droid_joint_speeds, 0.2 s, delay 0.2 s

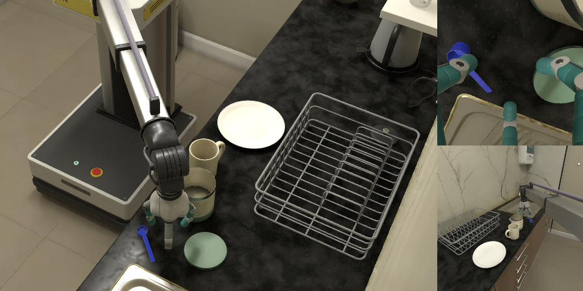R joints -46 240 244 0 -90 -43, 692 666 57, 1 0 -100, 2 100 0, 72, tips 0 -49 147, 36 21 147, -36 21 147. Torso joints 673. Camera 1471 1120 1344, -62 -27 -73, -46 88 6

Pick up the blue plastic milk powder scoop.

[0.11, -0.029, -0.029, 0.01, 0.01, 0.91, 0.61, 0.000, -0.005, -0.005, -0.012, -0.007, -0.005, 0.017, -0.008, -0.005, 0.000]
